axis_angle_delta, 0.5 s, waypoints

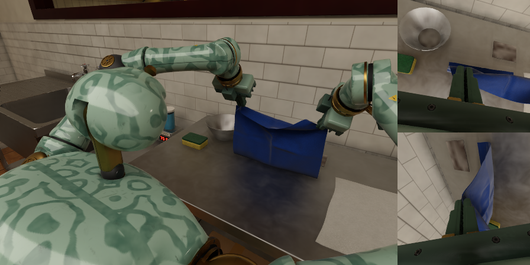R 621 -251 1119, 60 34 -72, -77 0 -64, 2. L 617 -14 1138, 65 -1 -76, 0 -100 1, 2. Camera -32 -298 1384, 73 51 -45, 57 -82 -1

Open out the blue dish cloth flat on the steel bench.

right position: -7.0 0.0 -7.7; rotation: -0.51 0.37 0.77 17.0; gripper: 0.3
left position: -7.6 0.0 -8.6; rotation: 0.01 1.00 0.00 9.9; gripper: 0.6
